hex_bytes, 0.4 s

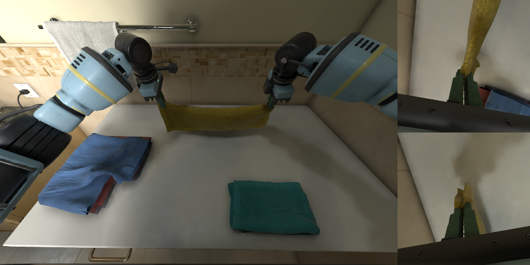R 285 301 449, 16 95 25, -1 26 -97, 4. L -143 298 455, 14 96 25, 0 26 -97, 4. Base. Head 0 46. Camera 1258, 0 72 70, 100 0 0

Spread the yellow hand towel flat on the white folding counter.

7E988D8568387FD80AFFF7E1895866824801806FFF800800800800800
